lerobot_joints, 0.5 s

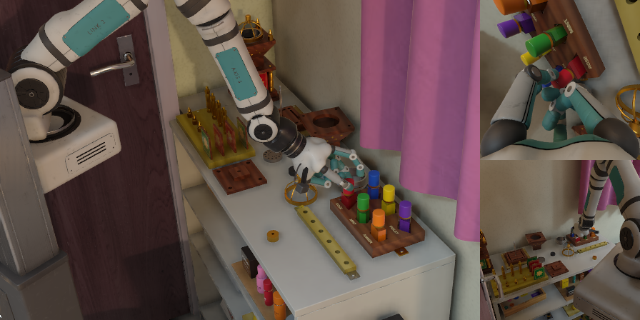R joints 39 49 113 10 -27 -112, 539 -415 88, 50 -50 -71, 52 82 -22, 20, tips 0 -16 147, -22 7 87, -9 -14 111, -11 17 149, -39 -13 146. Torso joints 766. Base. Camera -594 -1286 1115, 57 61 -55, 69 -72 -8
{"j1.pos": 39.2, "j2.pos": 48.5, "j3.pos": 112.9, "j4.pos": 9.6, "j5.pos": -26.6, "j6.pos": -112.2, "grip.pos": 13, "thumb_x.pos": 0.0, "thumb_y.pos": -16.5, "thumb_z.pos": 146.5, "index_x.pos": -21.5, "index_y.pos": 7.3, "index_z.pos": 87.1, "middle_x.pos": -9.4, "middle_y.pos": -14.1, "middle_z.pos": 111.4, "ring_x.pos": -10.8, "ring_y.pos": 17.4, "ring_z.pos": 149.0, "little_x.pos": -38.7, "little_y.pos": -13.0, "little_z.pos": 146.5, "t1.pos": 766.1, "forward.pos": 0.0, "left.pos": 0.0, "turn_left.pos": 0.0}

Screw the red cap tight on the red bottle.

{"j1.pos": 32.7, "j2.pos": 49.7, "j3.pos": 110.0, "j4.pos": 46.7, "j5.pos": -28.7, "j6.pos": -128.5, "grip.pos": 3, "thumb_x.pos": 0.0, "thumb_y.pos": -2.6, "thumb_z.pos": 138.3, "index_x.pos": -20.1, "index_y.pos": 6.6, "index_z.pos": 93.4, "middle_x.pos": -11.5, "middle_y.pos": -16.4, "middle_z.pos": 104.8, "ring_x.pos": -2.3, "ring_y.pos": -1.1, "ring_z.pos": 138.8, "little_x.pos": -38.6, "little_y.pos": -13.0, "little_z.pos": 146.4, "t1.pos": 766.1, "forward.pos": 0.0, "left.pos": 0.0, "turn_left.pos": 0.0}
